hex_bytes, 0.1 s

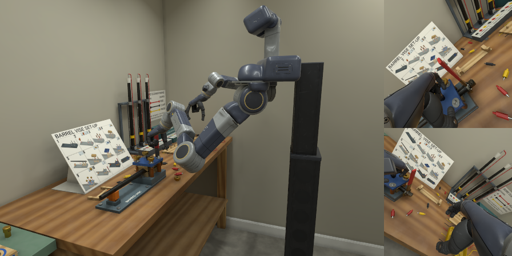R 16 226 1397, 0 100 1, -93 0 37, 69, tips 15 5 125, 24 89 126, 6 89 126, -10 40 66, -21 39 59. L -173 349 1197, 0 100 0, 89 0 -46, 28, tips 16 -17 107, 16 -76 108, 7 -44 74, -10 -41 66, -21 -39 60. Base. Camera 501, 0 20 98, 100 2 0

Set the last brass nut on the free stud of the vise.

80080080080080080048280080080080080080080080080080080080080080080081294182E7ED8086EAB52800800800800800800800800800800800800800800800800800800
